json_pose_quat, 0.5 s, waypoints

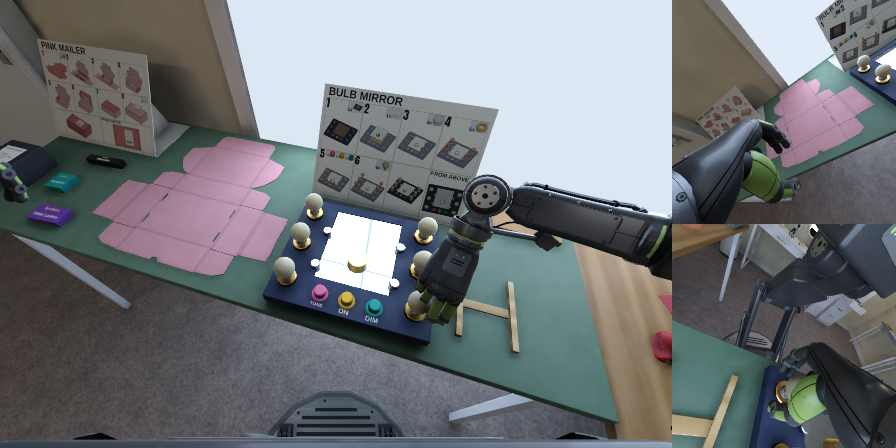R 316 -201 89, 0 0 -100, -86 52 0, 44, tips 17 18 125, 23 77 125, 6 77 125, -10 40 66, -22 39 59. L 360 484 310, 1 -1 -100, -98 19 -1, 45, tips 15 -16 125, 24 -77 125, 6 -77 125, -10 -40 66, -22 -39 59. Base. Head 0 52. Camera 96 2 612, 62 0 -78, 0 -100 0
{"right": {"position": [0.316, -0.201, 0.089], "rotation": [0.001, 0.491, -0.871, -0.001], "gripper": 0.044, "thumb": [0.017, 0.018, 0.125], "index": [0.023, 0.077, 0.125], "middle": [0.006, 0.077, 0.125], "ring": [-0.010, 0.040, 0.066], "little": [-0.022, 0.039, 0.059]}, "left": {"position": [0.360, 0.484, 0.310], "rotation": [0.001, -0.637, 0.771, -0.006], "gripper": 0.045, "thumb": [0.015, -0.016, 0.125], "index": [0.024, -0.077, 0.125], "middle": [0.006, -0.077, 0.125], "ring": [-0.010, -0.040, 0.066], "little": [-0.022, -0.039, 0.059]}, "base": [0.000, 0.000, 0.000], "head": [0.000, 0.902]}

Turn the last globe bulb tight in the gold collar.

{"right": {"position": [0.331, -0.159, 0.089], "rotation": [0.002, 0.493, -0.870, -0.001], "gripper": 0.046, "thumb": [0.015, 0.017, 0.124], "ring": [-0.010, 0.040, 0.067], "little": [-0.021, 0.040, 0.059]}, "left": {"rotation": [0.000, -0.637, 0.771, -0.005], "thumb": [0.015, -0.017, 0.124], "middle": [0.006, -0.076, 0.125], "ring": [-0.010, -0.041, 0.065], "little": [-0.021, -0.039, 0.059]}}
